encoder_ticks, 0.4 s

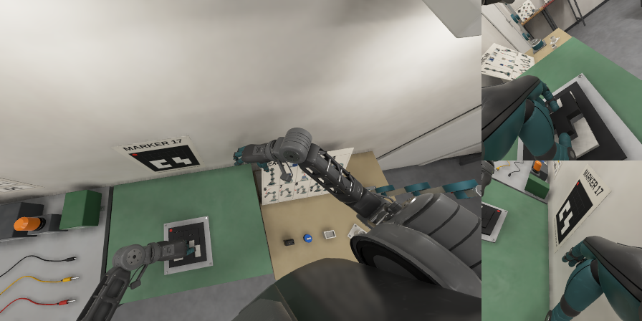R joints -16 28 -4 139 37 -81 -13, 362 -188 227, 0 0 -100, 76 65 0, 96, tips 15 -12 123, 21 106 124, 4 106 125, -13 107 122. L joints 11 57 -55 105 87 -60 -90, 271 211 31, -3 -1 -100, 42 91 -2, 25, tips 17 -20 106, 17 -74 108, 6 -45 63, -10 -42 57. Torso joints 552. Base. Head -34 69. Camera 206 -32 841, 30 -20 -93, -56 -83 0
1872,2362,2000,3627,2472,1130,1901,96,15,-12,123,21,106,124,4,106,125,-13,107,122,2174,2698,1428,3242,3033,1365,1029,25,17,-20,106,17,-74,108,6,-45,63,-10,-42,57,552,0,0,2048,1657,2831

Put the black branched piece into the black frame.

1871,2362,2001,3627,2472,1131,1900,96,15,-12,123,21,106,124,4,106,125,-13,107,122,2175,2691,1424,3234,3026,1365,1026,9,17,-23,106,17,-69,107,6,-45,63,-10,-42,57,552,0,0,2048,1656,2830
